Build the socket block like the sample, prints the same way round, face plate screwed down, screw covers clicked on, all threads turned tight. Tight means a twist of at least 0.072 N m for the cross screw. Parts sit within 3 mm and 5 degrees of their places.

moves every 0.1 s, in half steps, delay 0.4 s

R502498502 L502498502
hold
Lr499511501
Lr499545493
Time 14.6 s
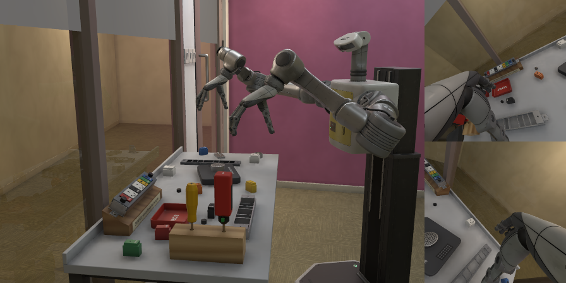C512 R501563728500600500401500488103t509490633i525612635m507613635r489613631e561543804 L532563581500600500599500512104t509510633i525388635m507387635r489387631e616559535

Li501500500r500563468
Lr501551444
Lr502522451
hold
Lr500500492
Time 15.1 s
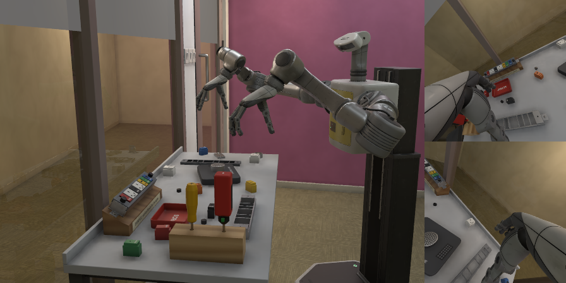C512 R501563728500600500401500488103t509490633i525612635m507613635r489613631e561543804 L532563581500600500599500512104t509510633i525388635m507387635r487421628e616559535

Lt500498501i500501500r500500498
L500502516t501494501i500504501m500504500
L494510543500502500500t501491501i500507501m500507500
L489518570500506500500t502490500i500510500m500510500
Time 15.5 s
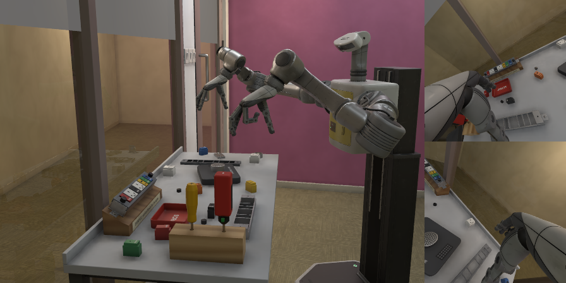C512 R501563728500600500401500488103t509490633i525612635m507613635r489613631e561543804 L532563581500600500599500512104t509510633i526388635m507387635r489457573e616559535

L483524590500506500500i500510500m500510500
L483528602500506500500i500509499m500511500
L483528606500506502500t500498499i500509500m500511500e430502540
L485528604500508502500t501494500i500510500m500511500e434498541
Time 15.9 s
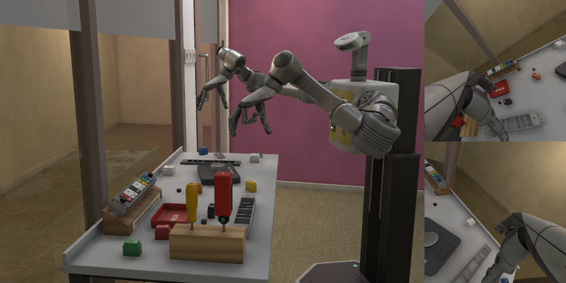C512 R501563728500600500401500488103t509490633i525612635m507613635r489613631e561543804 L531565587500600500599500511094t510503634i526394636m506393635r489457571e613559536

L485528602500508502500t501491500i500505500m500505500e431510547
L487530604502508500500t502490500i500505500m500505500e428516558
L491530606502506500500t500498500i500502500e435498553
L497528605500506502500t500489499i499509499m500509498r500500498e438496557
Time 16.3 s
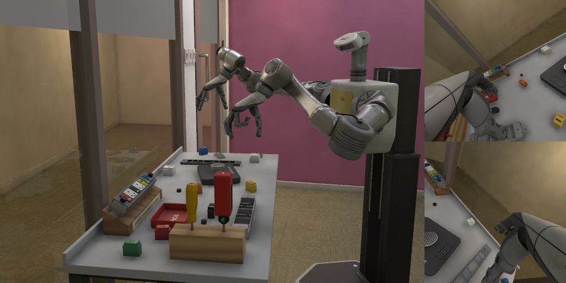C512 R501563728500600500401500488103t509490633i525612635m507613635r489613631e561543804 L526571608500600499600500506074t511497634i526407635m506407635r489457571e599562543

L501530604500508502500t500498500i500502500m500501500r501500500e438512563
L503530604502508500500t500498500i500501500m501500500e442514564
L505530602502506500500i500497500m500497501r500500501e446494564
L505530602502506500500e449492568
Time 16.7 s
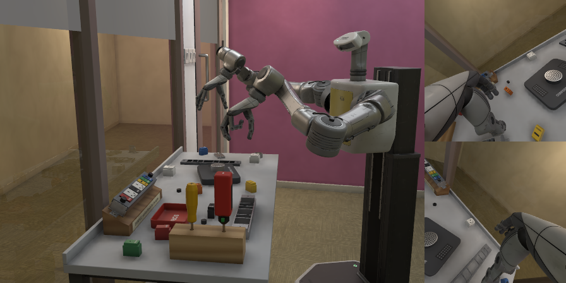C512 R501563728500600500401500488103t509490633i525612635m507613635r489613631e561543804 L524578630500600499600500502058t512488634i526413635m506414635r489457571e584563554

L509530602502508500500i500499500
L513530603502508502500
L517530603500508502500e458498577
L521530602500506500500e462486574
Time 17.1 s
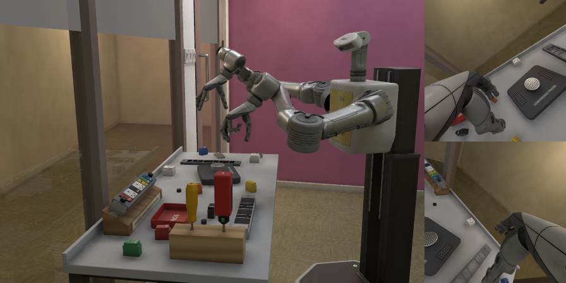C512 R501563728500600500401500488103t509490633i525612635m507613635r489613631e561543804 L524584652500600499600500497053t513484634i525415635m507415635r490457571e572563567

L525528600502506500500e466498580
L526530600502506500500e471514586
L526530600502508502500
L528530598502508502500
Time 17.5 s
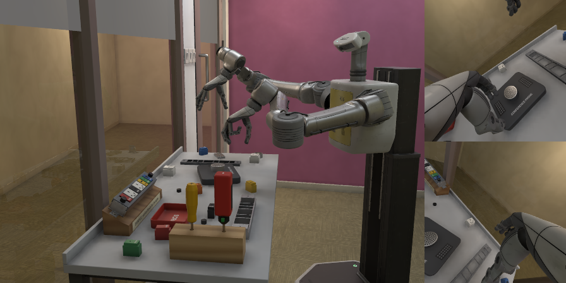C512 R501563728500600500401500488103t509490633i525612635m507613635r489613631e561543804 L526591674500600499600500491054t513484634i525414635m506415635r489457571e562564584

L532530597502508500500
L536528597500506500500
L540528596500506500500e493504589
L544528596502506502500e493470585
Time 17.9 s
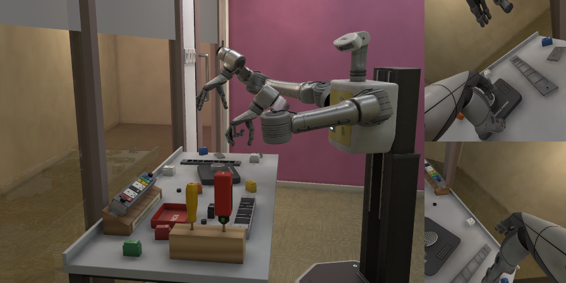C512 R501563728500600500401500488103t509490633i525612635m507613635r489613631e561543804 L532599698500600500599500486054t513484634i525415635m506415635r489457571e554566607

L546528594502508502500e495448583
L546528590e501464584
L543526588502506500500
L538522576502506500500
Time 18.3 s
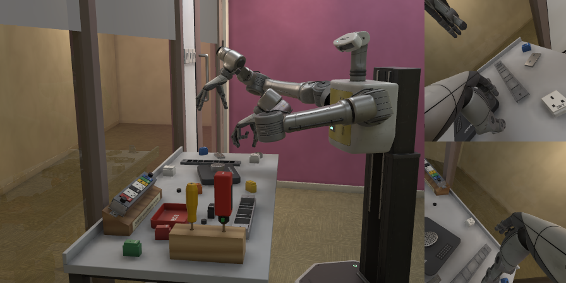C512 R501563728500600500401500488103t509490633i525612635m507613635r489613631e561543804 L539605717500600499598499482054t513484634i525415635m506415635r489457571e553567622

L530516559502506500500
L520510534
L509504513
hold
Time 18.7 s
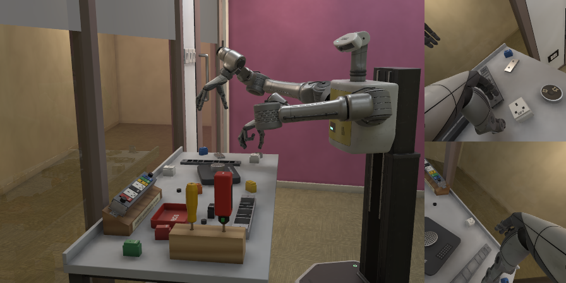C512 R501563728500600500401500488103t509490633i525612635m507613635r489613631e561543804 L548611736500600499597500477054t513484634i525415635m506415635r489457571e553561641

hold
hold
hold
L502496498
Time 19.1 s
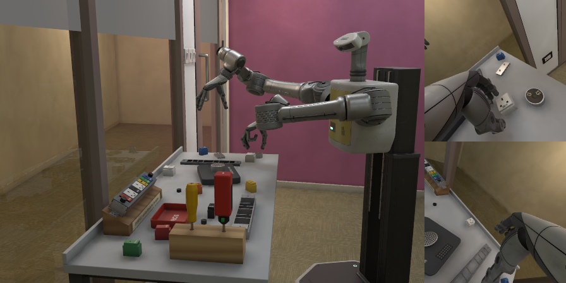C512 R501563728500600500401500488103t509490633i525612635m507613635r489613631e561543804 L551613743500600500597500475054t513484634i525415635m506415635r489457571e555563649

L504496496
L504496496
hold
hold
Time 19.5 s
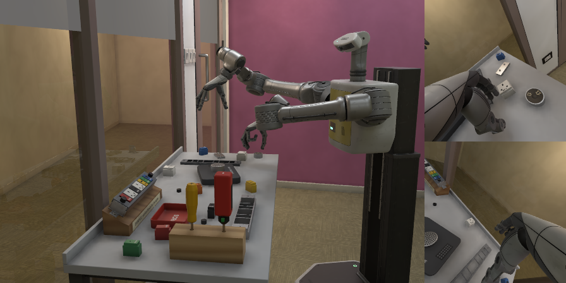C512 R501563728500600500401500488103t509490633i525612635m507613635r489613631e561543804 L551613743500600500597500475054t513484634i525415635m506415635r489457571e555563649

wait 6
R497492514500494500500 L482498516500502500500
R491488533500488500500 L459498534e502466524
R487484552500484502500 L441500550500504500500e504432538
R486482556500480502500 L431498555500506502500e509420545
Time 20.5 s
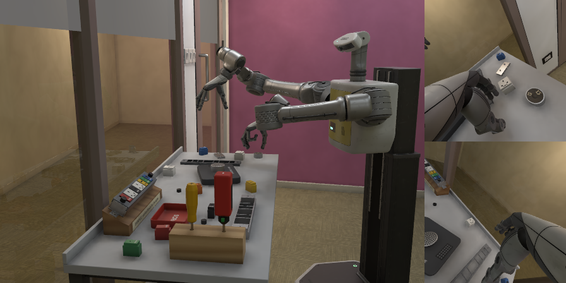C512 R501563728500600500401500488103t509490633i525612635m507613635r489613631e561543804 L551613743500600500597500475054t513484634i525415635m506415635r489457571e555563649

R489484547500482500500 L439494549e515434545
R491486533500488500500 L455492533502502502500e514450537
R498494516500494500500 L478496516e508480519
R500494504 L490494505e503496506
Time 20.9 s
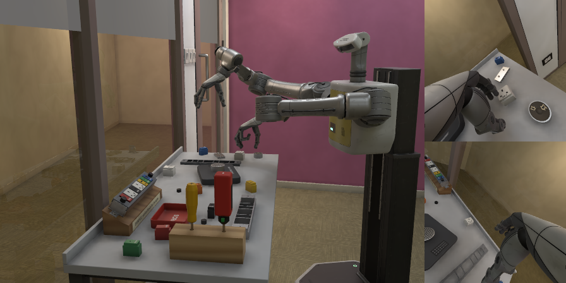C512 R499561736500600500402500479103t509490633i525612635m507613635r489613631e565544808 L542613751500600499596499473054t513484634i525415635m506415635r489457571e556556654

L500498498e500504500
Le500504500
hold
hold
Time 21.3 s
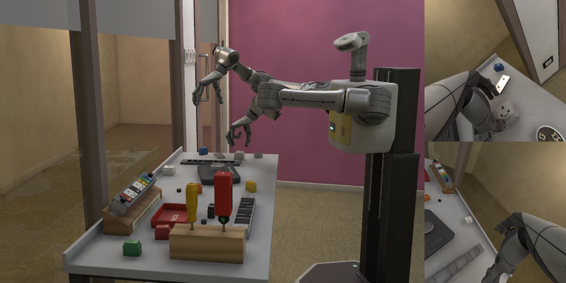C512 R497559742500600500404500471103t509490633i525612635m507613635r489613631e569544812 L533613757500600499596500472054t513484634i525415635m506415635r489457571e558545661

R504496498
R506496495
hold
hold
hold
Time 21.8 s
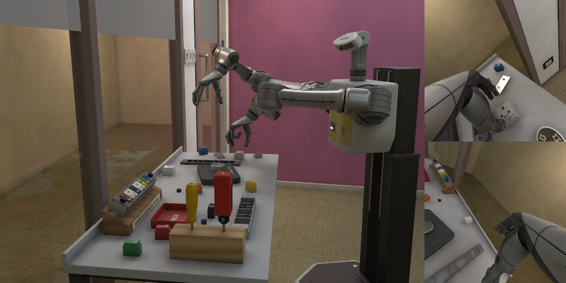C512 R497559743500600500404500471103t509490633i525612635m507613635r489613631e569544812 L533613757500600500596500472054t513484634i525415635m506415635r489457571e558545661

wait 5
L504514498e503496506
L504528498502498500500e505490514
L502534498502496500500e505498514
L502532498e503516510
L504532498
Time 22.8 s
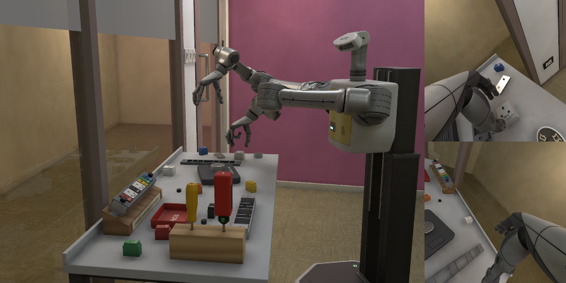C512 R497559742500600500404500471103t509490633i525612635m507613635r489613631e569544812 L533613757500600500596500472054t513484634i525415635m506415635r489457571e558545661

R502498498 L504528500
L502516500
hold
hold
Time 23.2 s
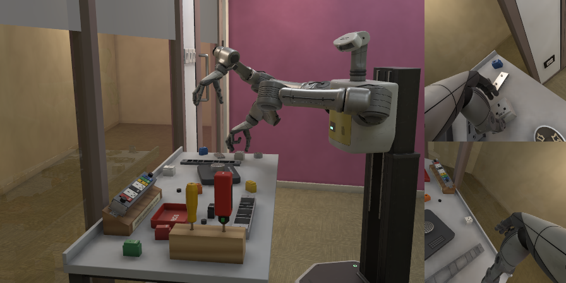C512 R497559742500600500404500471103t509490633i525612635m507613635r489613631e569544812 L533620757500600500596500474054t513484634i525415635m506415635r489457571e559546663

Lt500498500i500501500m500502500
Lt501495500i500505500m500505500
Lt501495500
Lt501496500i500505500m500505500
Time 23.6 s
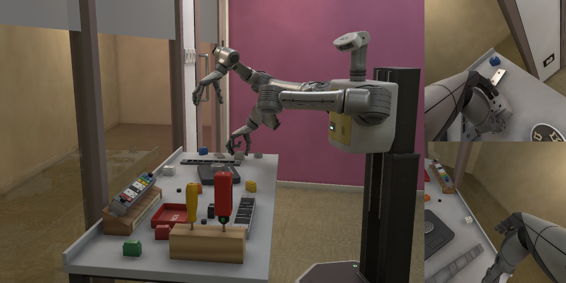C512 R497559742500600500404500471103t509490633i525612635m507613635r489613631e569544812 L533624757500600500596500473054t513484634i525415635m506415635r489457571e559548663

Lt501496500i500505500m500505500
Lt500501500
Lt500494499i500501500m500502499
Lt501482497i499505499m500506498r500500497
Lt502472493i499510497m500510496
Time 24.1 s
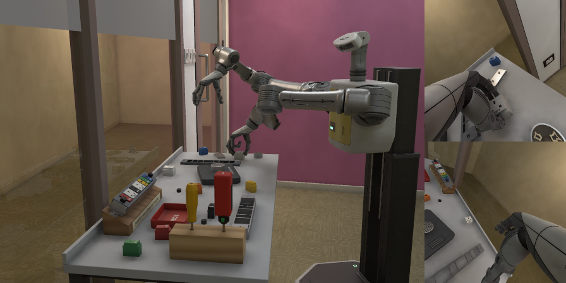C512 R497559742500600500404500471103t509490633i525612635m507613635r489613631e569544812 L533624757500600500596500473044t514480634i525420635m506420635r489457571e559548663

Lt502474493i499512497m500512496r500500497
Lt502475494i499514497m500514496r500500497
Lt502477494i499513497r500500497
Lt502478495i499512498m499513497r500500497
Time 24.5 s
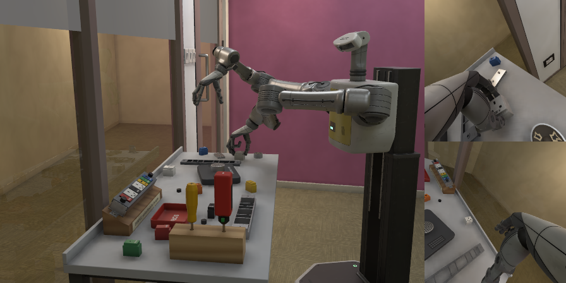C512 R497559742500600500404500471103t509490633i525612635m507613635r489613631e569544812 L533624757500600500596500473041t514478634i525421635m506421635r489457571e559548663

Lt501479495i499511498m499511497r500499497
Lt501480496r500499497
L502494496t501482496i499509498m500510497r500499497
L503474488t501483496
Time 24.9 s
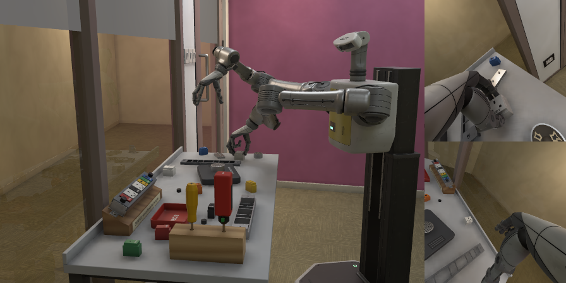C512 R497559742500600500404500471103t509490633i525612635m507613635r489613631e569544812 L533624757500600500596500473040t514477634i526422635m507422635r489457566e559548663

L501454476t501483496m500509497r500499498
L501450448t501483497i499508499e485460453
L497454418t501482497r500498499
L497464398t501482496
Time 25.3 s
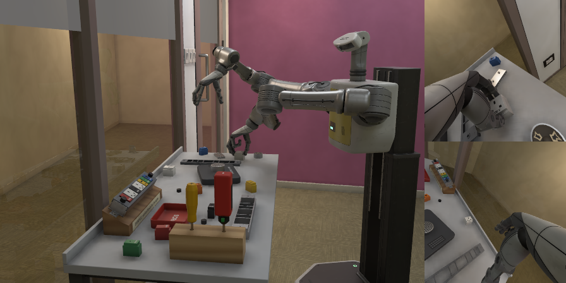C512 R497559742500600500404500471103t509490633i525612635m507613635r489613631e569544812 L533623757500600500596500473040t514478634i526422635m507422635r489456562e559548663

L497476390500498498500t501482496
L496486388t501483496e488480401
L496490388498498498500t501483497
L497490390t501483497
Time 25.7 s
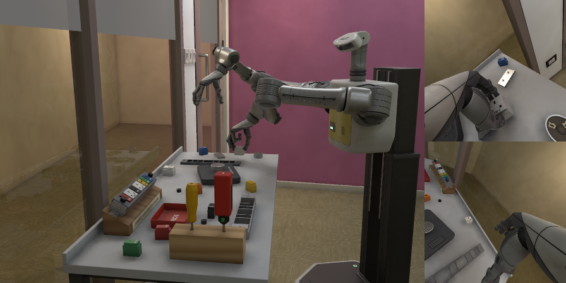C512 R497559742500600500404500471103t509490633i525612635m507613635r489613631e569544812 L533614747499600501596501473040t514478634i526422635m507422635r489454560e555540652

L496492388498498500500t501484497e503492397
L496492386t501484497m500508498e511488396
L498494386498498498500t501484497e517488396
L498494388t501484497e523490395
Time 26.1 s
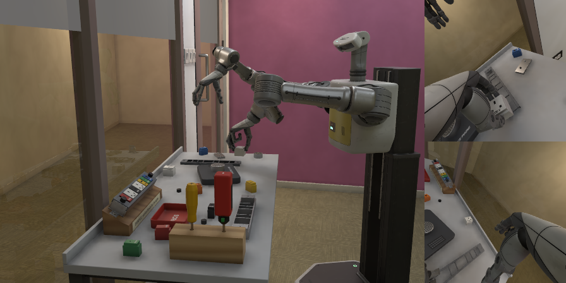C512 R497559742500600500404500471103t509490633i525612635m507613635r489613631e569544812 L532611724500600501597500474040t514478634i526422636m507422635r489453560e552536630

L496492388500498498500t501484497m499508498e531488394
L496492388500498500500t501484497
L496492388t501484497i499507499
L496492388498498500500t501484497
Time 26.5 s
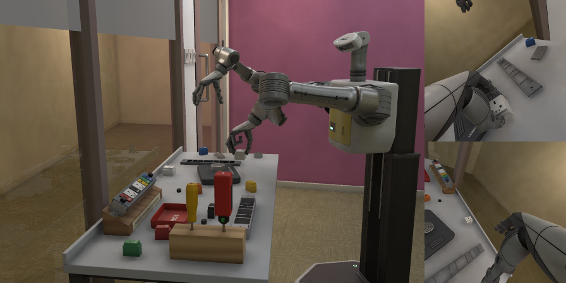C512 R497559742500600500404500471103t509490633i525612635m507613635r489613631e569544812 L530609701500600501597501476040t514478634i526422636m507422635r489453560e554533608

L496492388t501484497e557490408
L497490390t501485497e563484413
L497490390500498498500t501485497e569488414
L496492388t501485497e574490420
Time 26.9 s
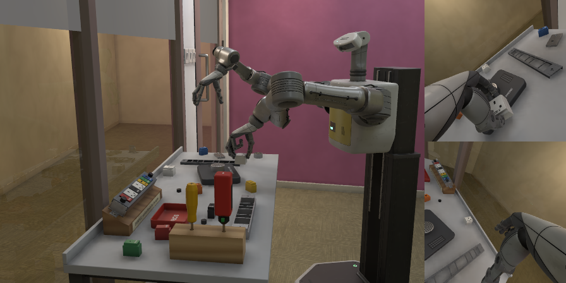C512 R497559742500600500404500471103t509490633i525612635m507613635r489613631e569544812 L529608677500600501597501476040t514478634i525422636m506422635r489453560e562532585

L496492388500498500500t501485497e577488428
L496492388t501485497
L497492390498498500500t501485497
L497492390t501485497
